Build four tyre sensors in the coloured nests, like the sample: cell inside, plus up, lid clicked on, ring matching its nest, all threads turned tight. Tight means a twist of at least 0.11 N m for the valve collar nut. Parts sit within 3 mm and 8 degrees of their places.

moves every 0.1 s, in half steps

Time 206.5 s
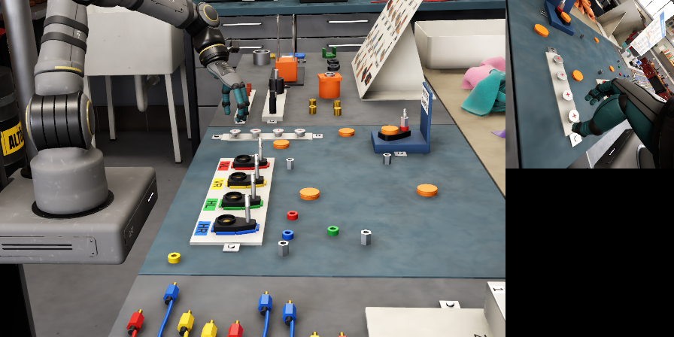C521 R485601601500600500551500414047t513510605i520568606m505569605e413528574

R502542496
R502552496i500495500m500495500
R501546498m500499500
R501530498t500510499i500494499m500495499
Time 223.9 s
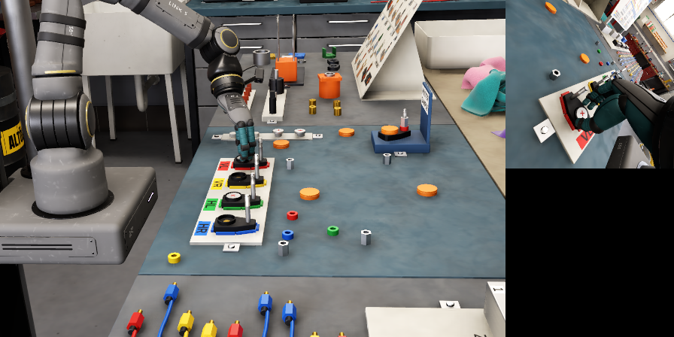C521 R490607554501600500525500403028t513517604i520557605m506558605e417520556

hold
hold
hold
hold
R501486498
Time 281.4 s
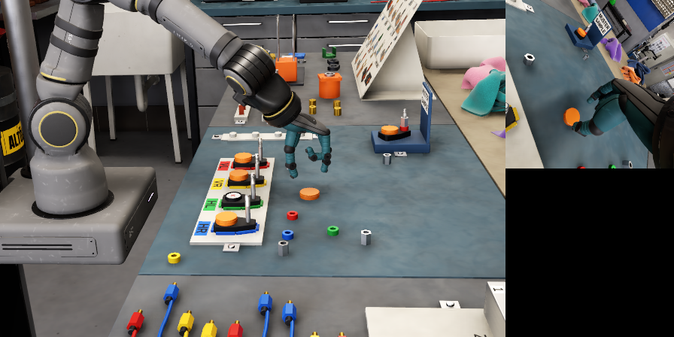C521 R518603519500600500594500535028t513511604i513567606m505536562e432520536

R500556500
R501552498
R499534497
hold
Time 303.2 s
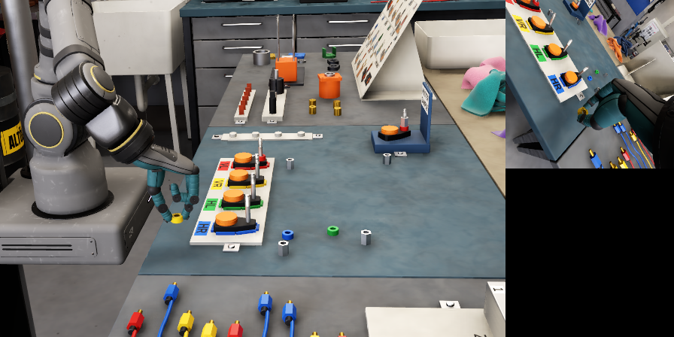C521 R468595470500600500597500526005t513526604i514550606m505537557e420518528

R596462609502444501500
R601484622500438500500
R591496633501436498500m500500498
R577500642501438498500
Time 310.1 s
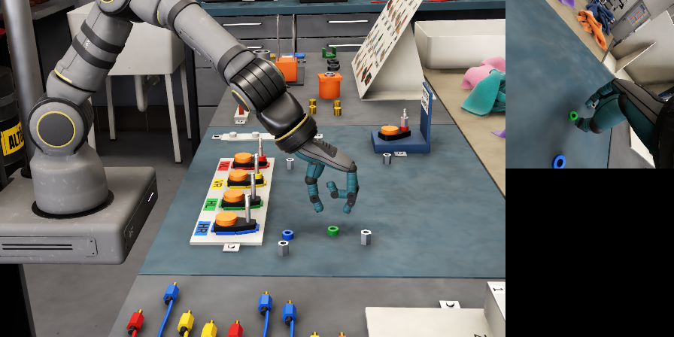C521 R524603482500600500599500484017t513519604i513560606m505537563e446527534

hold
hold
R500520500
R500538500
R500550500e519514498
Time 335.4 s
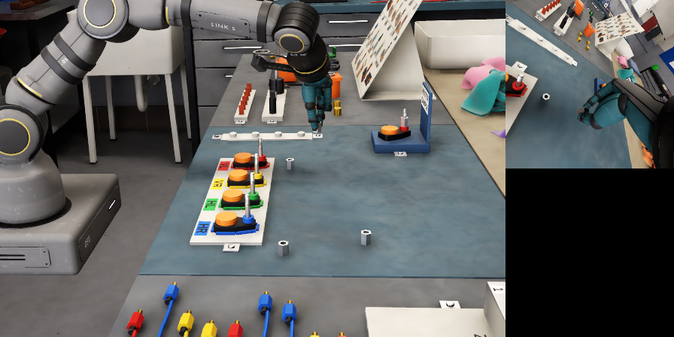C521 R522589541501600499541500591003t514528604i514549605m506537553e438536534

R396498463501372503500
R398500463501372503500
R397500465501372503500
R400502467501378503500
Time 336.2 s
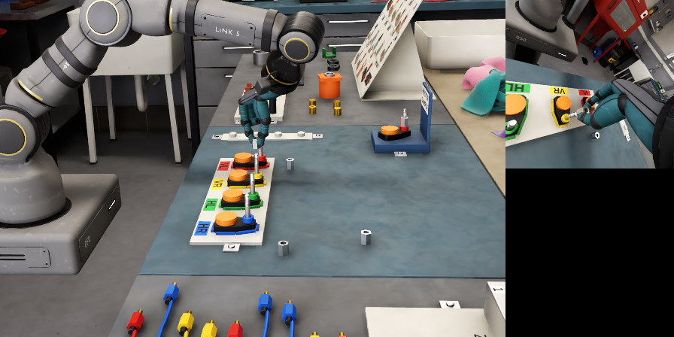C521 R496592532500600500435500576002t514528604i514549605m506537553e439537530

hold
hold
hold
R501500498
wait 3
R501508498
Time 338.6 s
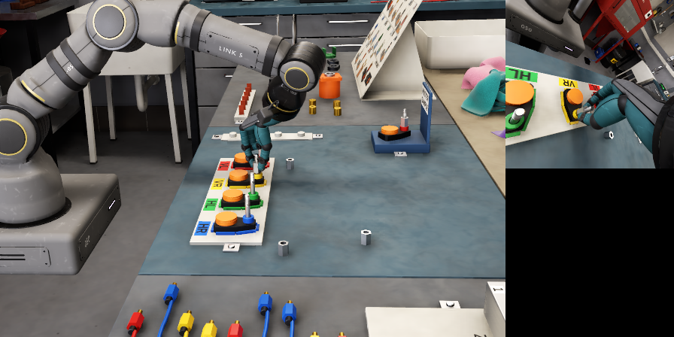C521 R496604532500600500434500575003t514528604i514549605m506537553e442540531

R501504498500546500500
R501504498500580500500
R502504496500604500500
R502504496500622500500
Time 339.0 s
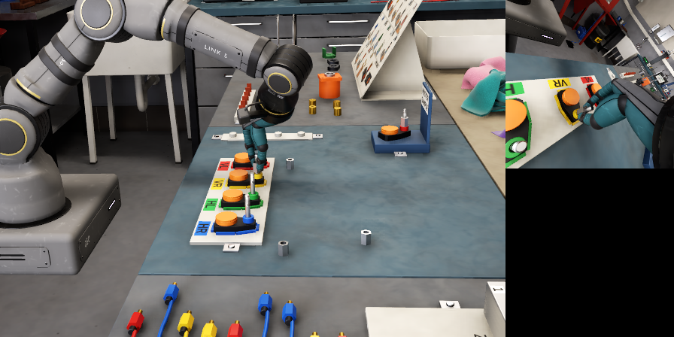C521 R496604532501600500467500594003t514528604i514549605m506537553e436534530

R502504496502630501500t503515495i502486495m500501499
R502504496502634501500e412442513
R502504496502636501500
R500504496502636501500
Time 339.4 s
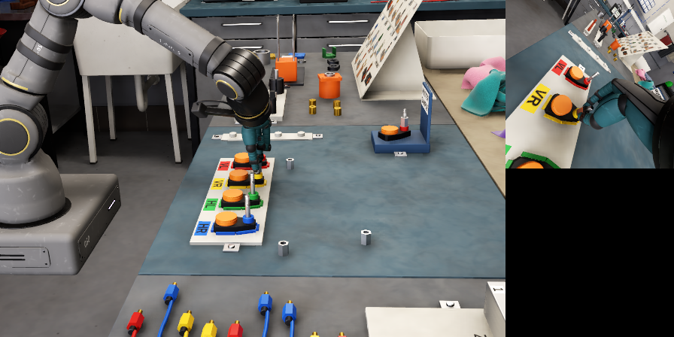C521 R497604532500600500543500590003t514528604i515549605m506538552e422524531

R497504496502634501500
R497504496500626500500
R497506496500612500500
R499504497501592498500
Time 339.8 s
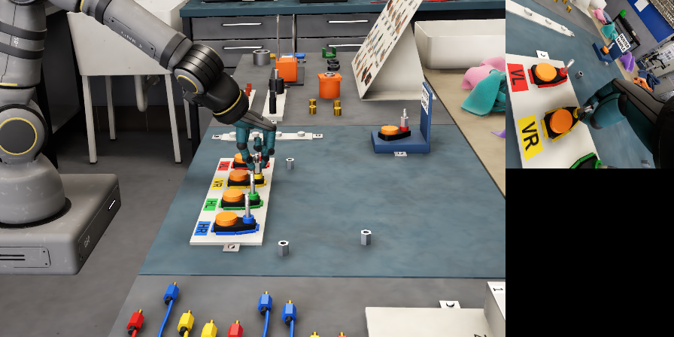C521 R496604531499600500593501537003t514528604i515549605m506538552e407518531

R499504497501574498500
R500504500501560498500
R500504500500552500500
R500504500500550500500
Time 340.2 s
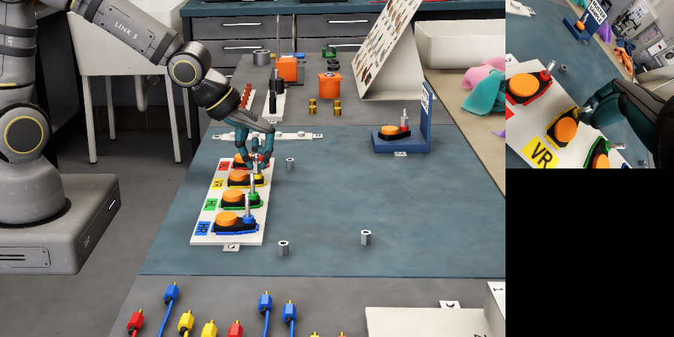C521 R496604531500600500600500498003t514528604i515549605m506538552e402518531

R500504500500554500500
R500504500500566500500
R500504500498582499500
R500504500498602499500e529512568
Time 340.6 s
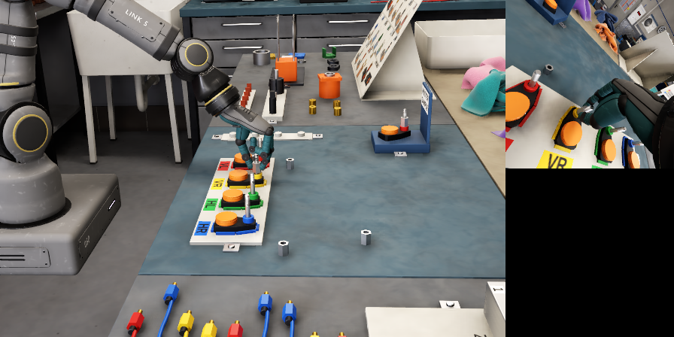C521 R496604531500600501593501463003t514529604i515550605m506538552e403518534

R501504498498620499500
R500504500498630499500
R500504500498634499500
R499504502500632500500
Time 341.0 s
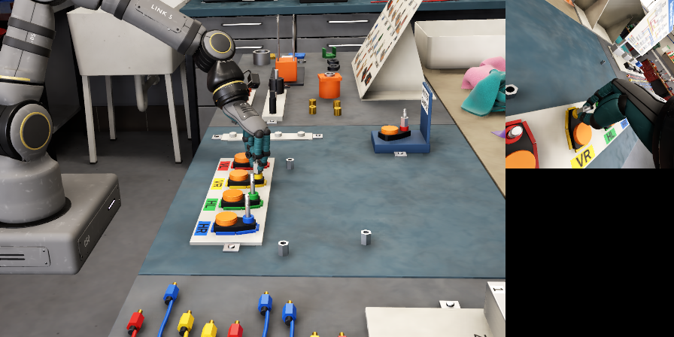C521 R496604531501600501545500410003t514528604i515549605m506538552e411523549

R499504502499628502500
R499506502499610502500
R499506502499588502500
R499506502502556501500
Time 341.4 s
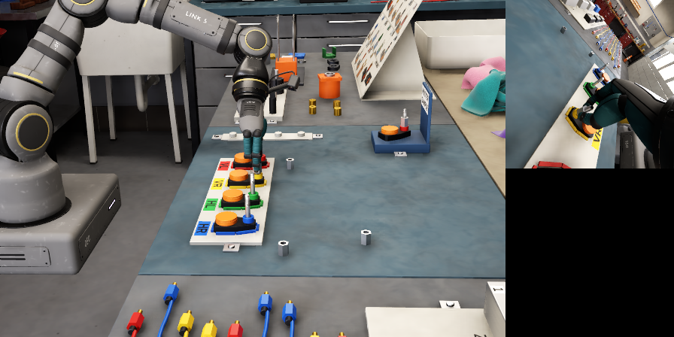C521 R496604531501600499479500402003t514528604i515549605m506538552e423533559

R499504502502528501500
R500504500
hold
hold
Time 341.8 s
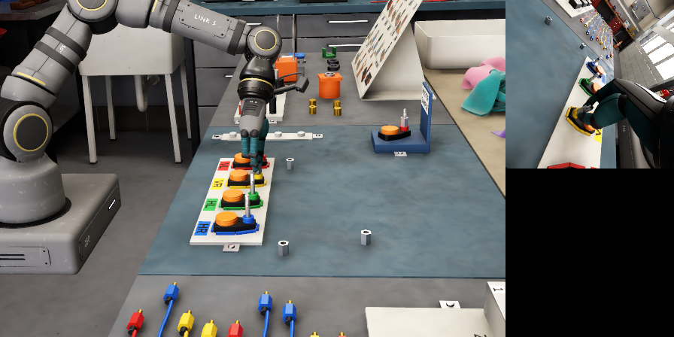C521 R496604531501600500468500405003t514528604i515549605m506538552e426535560

R500502500t502508498i500491497
R500500500t500501500i500499500
R500500500500498500500t500499500i500501500
R500500500500494500500t500499500i501502500
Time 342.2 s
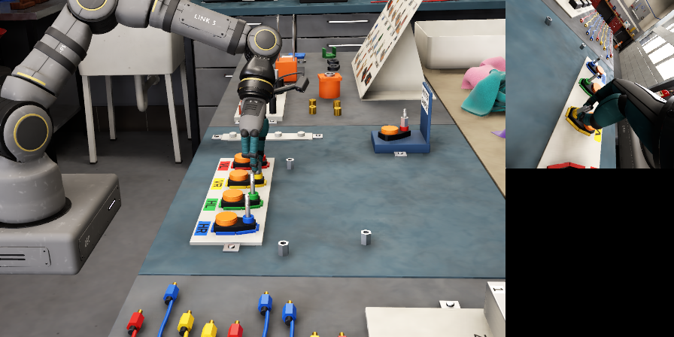C521 R495604531501600500468500405005t514527604i515551606m506538552e426535560

R501500498500476500500t500498500i500502500
R504500497500454500500t500497500i500502500
R504498497500422500500t499495500i499506500m500499503
R502498496500398500500m500499505
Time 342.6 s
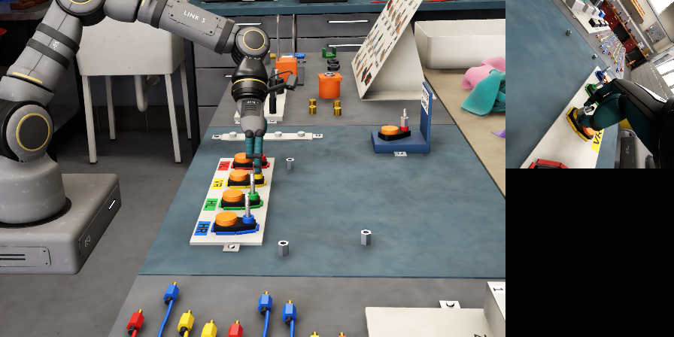C521 R496604531500600500499500400011t514523604i514556606m506537554e421531558

R501498498500380500500i499503499
R501500498500372500500t499499500m500500505
R502500501500368500500i499500500m500500505
R500500500500370500500
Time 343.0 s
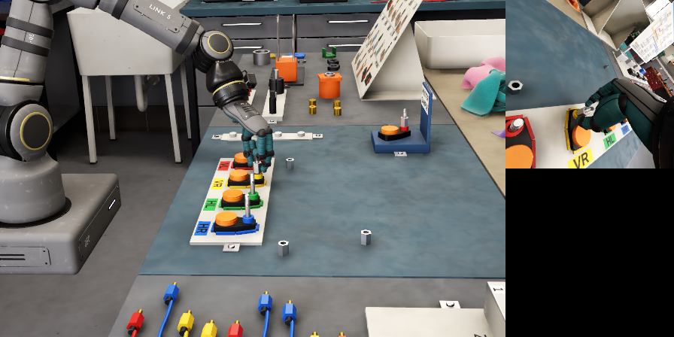C521 R496604531500600500568500426013t513521604i513557605m506537560e409521546

R499500502501380498500m499500503
R500500500501394498500
R503498499501414498500
R504498497501432498500
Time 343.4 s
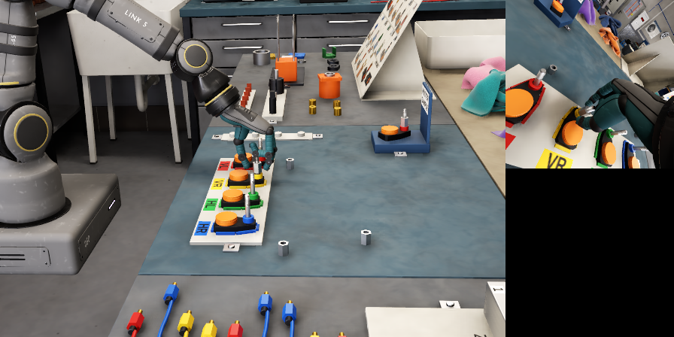C521 R496604532500600500598500479013t513521604i513558606m505537562e403517533

R503498495501444498500
R502498496500450500500
R502498496498450499500
R501500498500444500500
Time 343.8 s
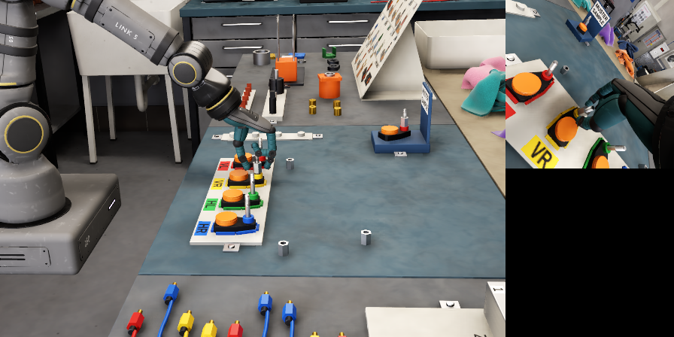C521 R496604531500600500600500509013t513521604i513558606m505537562e403517531

R500500500500430500500
R504498502501412498500
R504498502501392498500
R505496503501378498500
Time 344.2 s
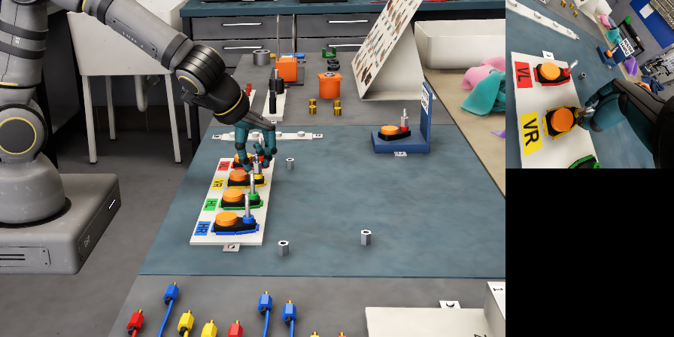C521 R496604531500600499581501558013t513521604i513558606m505537562e409519531

R502498501503370499500e598540508
R500500500503366499500
R498500499502366501500
R498502499500366500500
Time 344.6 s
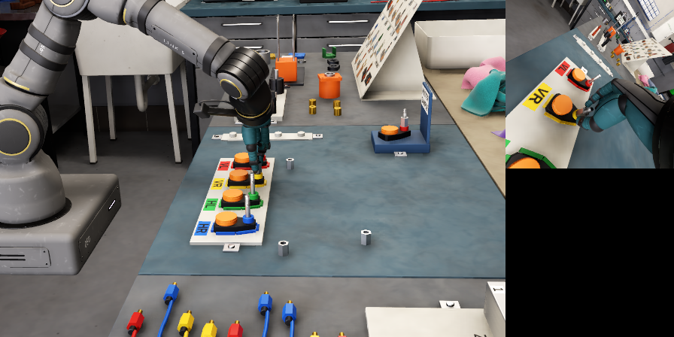C521 R496604532501600500517500599013t513521604i513558606m505537562e425526532

R498502499499368502500
R498502499499374502500
R498500499499392502500
R499500497502416501500
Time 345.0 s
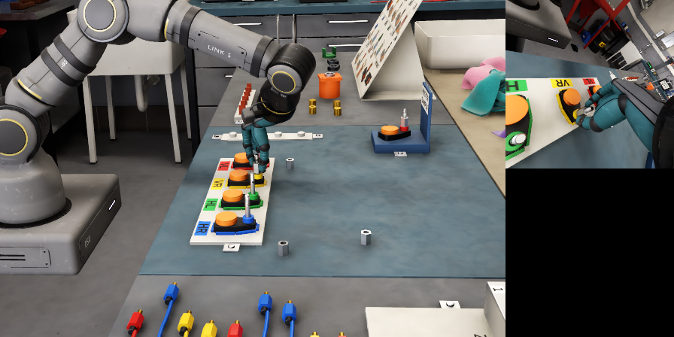C521 R496604532501600500448501585013t513521604i513558606m505537562e438536531

R498500499502448501500e525528508
hold
hold
hold
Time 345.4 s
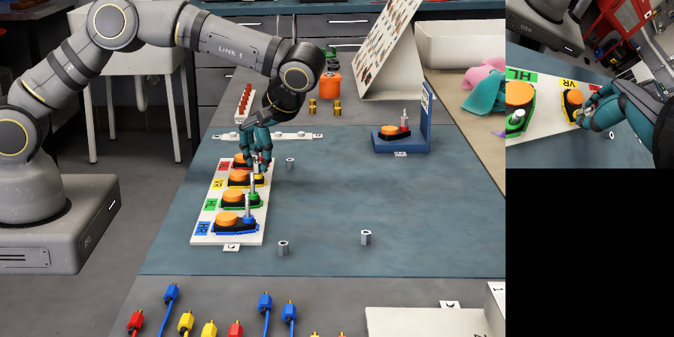C521 R496604532500600501435500576013t513521604i513558606m505537562e442540532

hold
Rt500504500i500495500
hold
Rt500504500i500494500
Rt500504500i500494500
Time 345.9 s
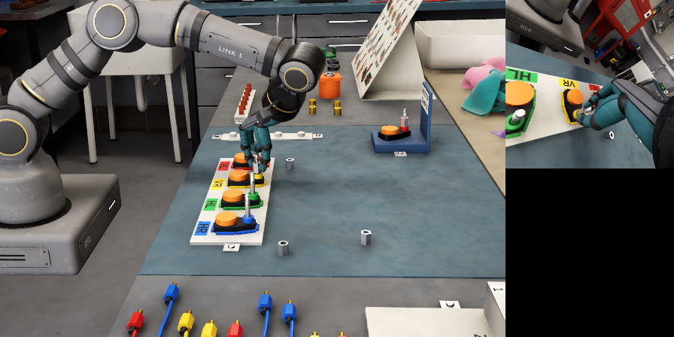C521 R496604532500600500435500576007t513525604i513552606m505537562e442540532

Ri500494500
Rt500504500i501494500
Rt500504499i501494498
Rt501510497i502489495m500500497
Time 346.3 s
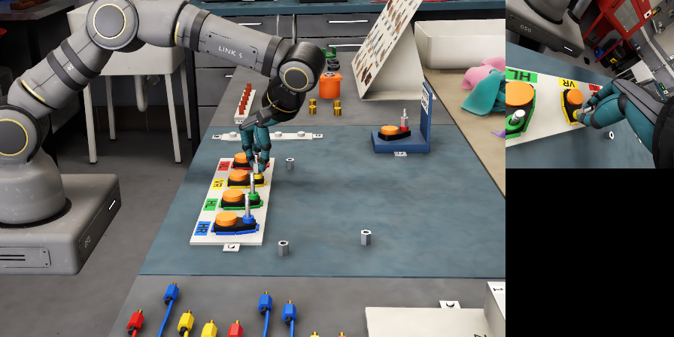C521 R496604532500600500435500576004t513526605i513549606m505537562e442540532

Rt501516494i503484492
hold
R501500498500508500500t501517494i502484494m501500497
R501502498500528500500
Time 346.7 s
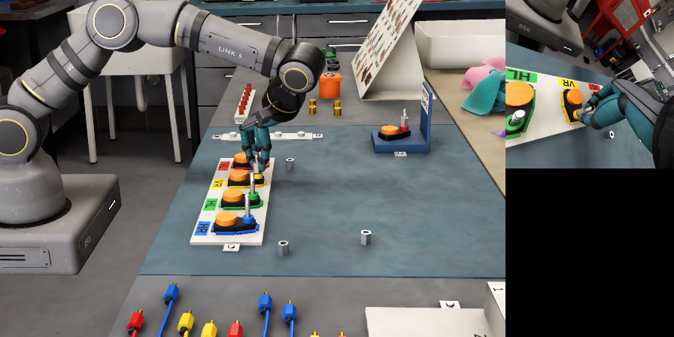C521 R496604532500600500437500577003t513527604i513548605m505537558e441540532

R501504498498556499500t502516495m500500497
R501504498498588499500
R501502498500612500500m500500497
R502502496502626501500e428440505
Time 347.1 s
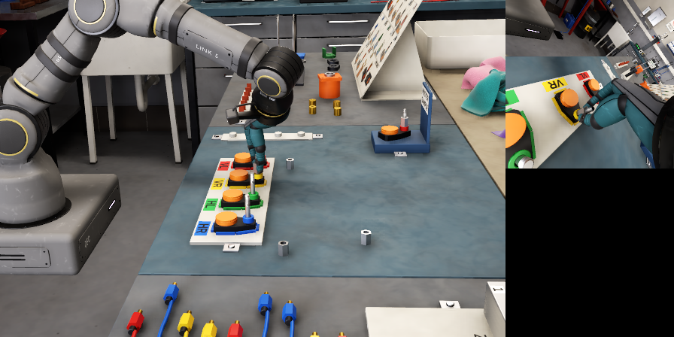C521 R496604532501600499483501599003t512527604i513548605m505537555e435533531

R502502496502632501500
R500502496500634500500m500500498
R499502497500634500500
R499502497500634500500
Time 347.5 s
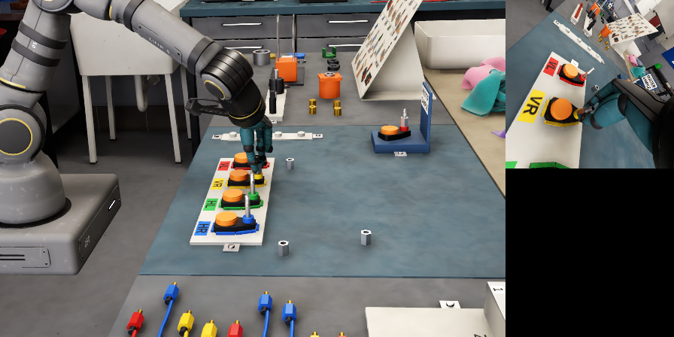C521 R497604532500600499559501581003t512527604i513548605m506537553e420523532

R499502497500628500500
R497502496500620500500
R499502497501604498500
R499502497499584497500
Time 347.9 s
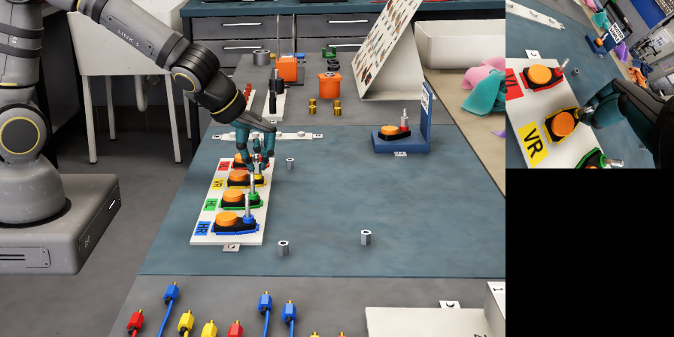C521 R496604531499600500597501525003t512528604i513549606m506537553e406518531

R500502500499566497500
R500502500501554498500
R500502500500548500500
R500502500500550500500
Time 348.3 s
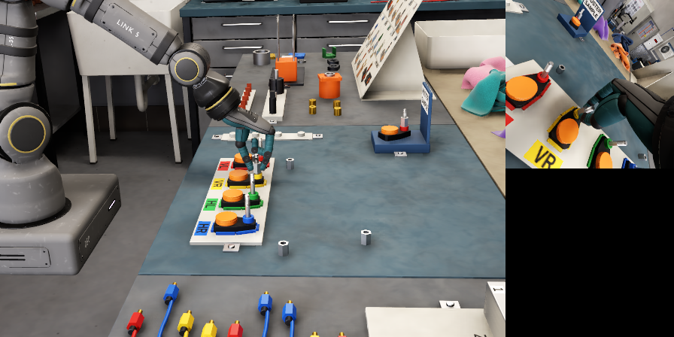C521 R496604531500600501600500492003t512528604i513549606m506537553e402518531

R500504500499558502500t504515494m500501499
R500502500497572501500e510504543
R501502498497590501500
R501500498496608498500
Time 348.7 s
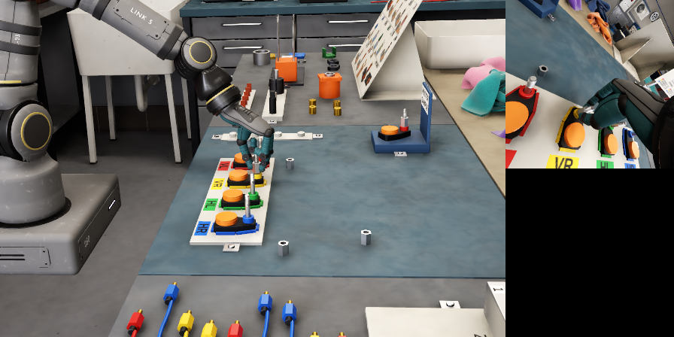C521 R496604531499600501587501450003t513528604i513549606m506538552e404518537

R501500498496624498500
R501500498496632498500
R500502500497634501500
R500502500499632502500
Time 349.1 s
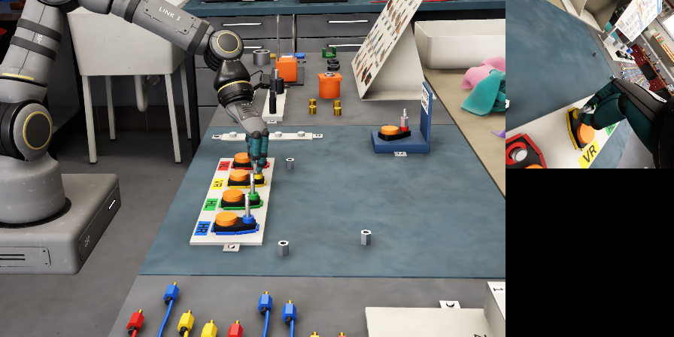C521 R496604531501600500527500404003t513527604i513548606m506538552e412525555

R499502502499620502500
R499504502499600502500
R499504502499572502500
R499502502501542503500
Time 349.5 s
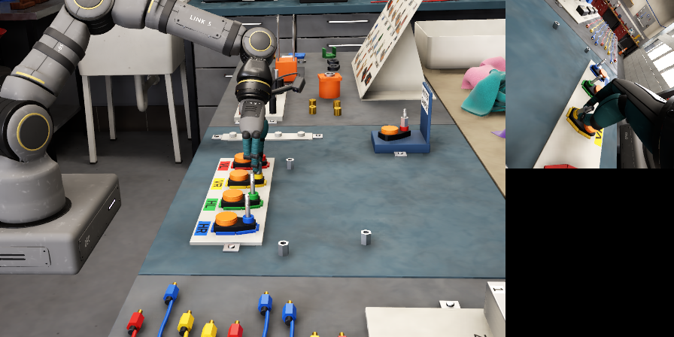C521 R496604531501600500472500404003t513527604i513548606m506538552e424536563

hold
R502502501
hold
hold
R500500500t502513496i503486495
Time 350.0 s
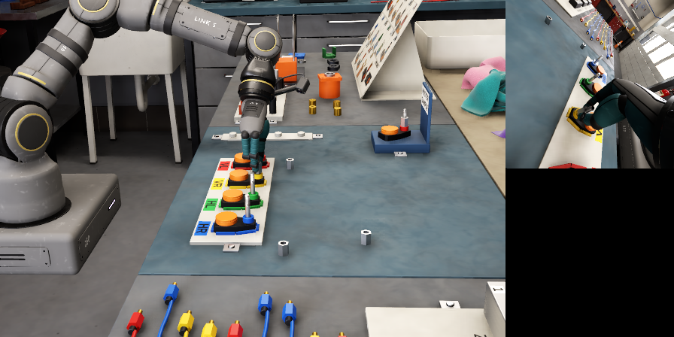C521 R496604531501600500467500405003t514528604i513548606m506538552e426537563

R500496500t501506499i501494498
Rt500499500i499500500
R503498499500492500500t500499500i499501500
R501498498500476500500t500499500i499502500
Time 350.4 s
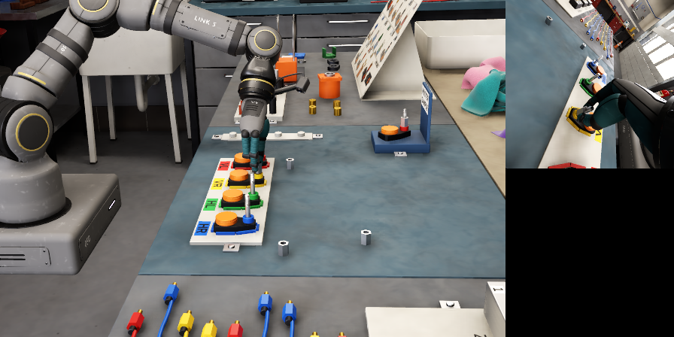C521 R496604531500600500468500405006t513526604i513550606m506538552e426537563

R501498498500452500500t500498500i500502500
R501498498500424500500t500496499i499505499m500500501
R501498498500398500500t500494500i500507499m500500502
R501498498500380500500t500496500m500499506
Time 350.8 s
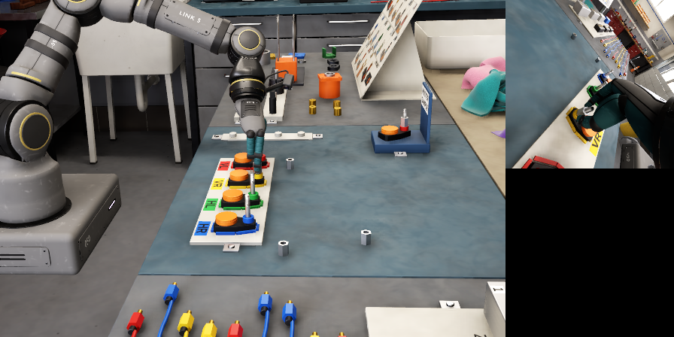C521 R496604531500600500507500400012t513522604i513555605m506538553e418530560

R501500498500372500500t499499501i500503500m500499507
R500502500498368499500
R501502503500370500500m500500502
R501500503500380500500m500500502
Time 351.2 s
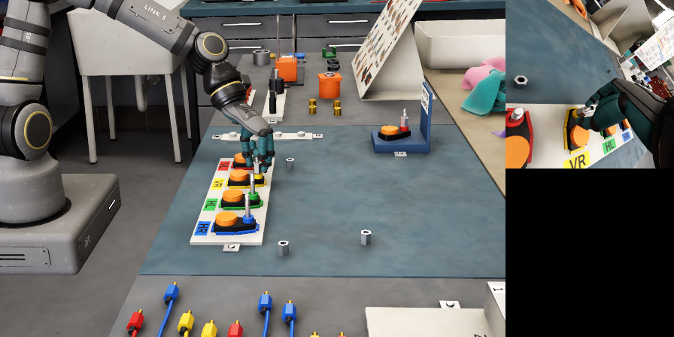C521 R496604531499600500575500433014t513521605i513558605m506537560e406520544

R500500500500394500500
R501498498501414498500
R502498496501430498500m500500502
R504496495501444498500
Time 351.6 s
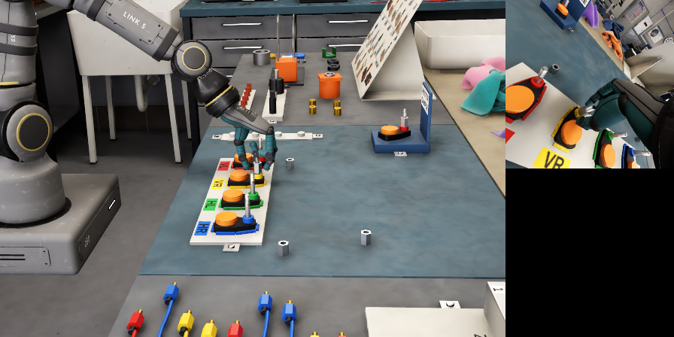C521 R496604532499600500599501483014t512521605i513558605m506537561e402517533

R502498496500450500500
R501498498500448500500
R501500498500444500500
R503498499500428500500
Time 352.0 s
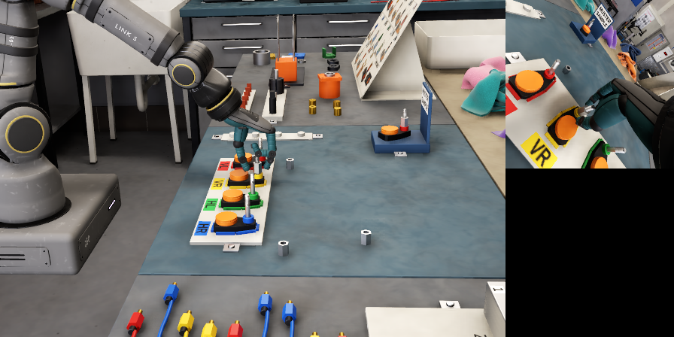C521 R496604531499600499599501514014t512521605i513558605m506537563e404518531

R504498502501412498500
R504498502501392498500
R504498502503378499500
R502498501503370499500e599540511
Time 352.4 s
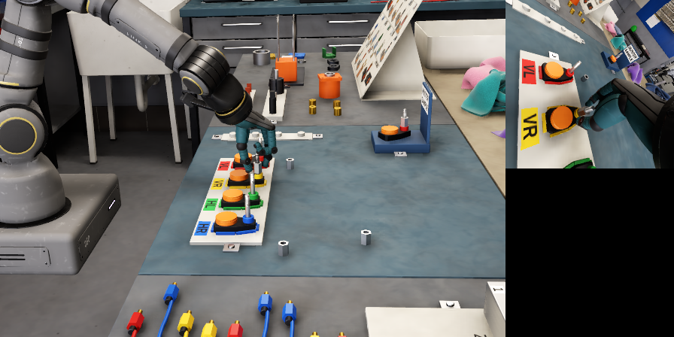C521 R496604531500600499575501566014t512521605i513558605m506537563e413520532

R500500500503366499500
R498500499502366501500
R498502499501366503500
R498502499499370502500
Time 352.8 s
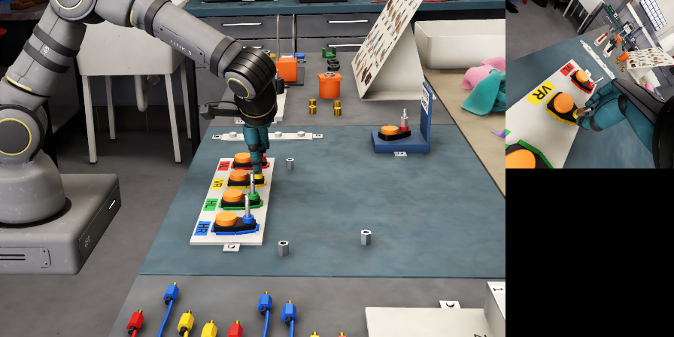C521 R496604532501600500506500600014t512521605i513558605m506537563e430529532

R498502499499374502500
R498500499500392500500
R498500499501416503500e541544507
R498500499502448501500
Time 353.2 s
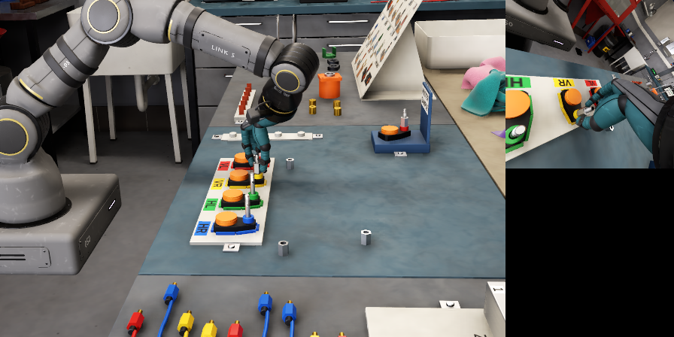C521 R496604532501600500443500582014t512521605i513558605m506537563e440538532

hold
R499500497500492500500
hold
hold
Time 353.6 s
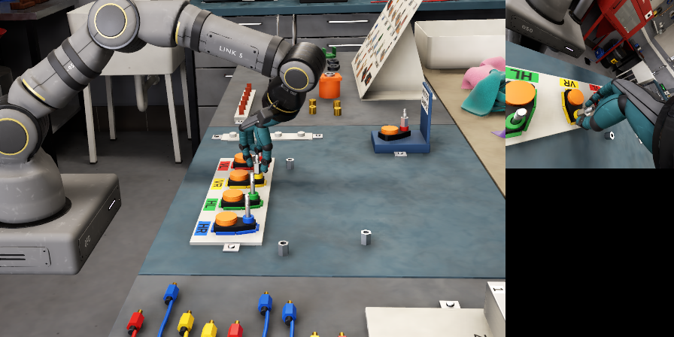C521 R496604531500600500434500575014t512521605i513558605m506537563e442540532

R500500500
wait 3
R500500500
hold
hold
Rt500506500i500495500
hold
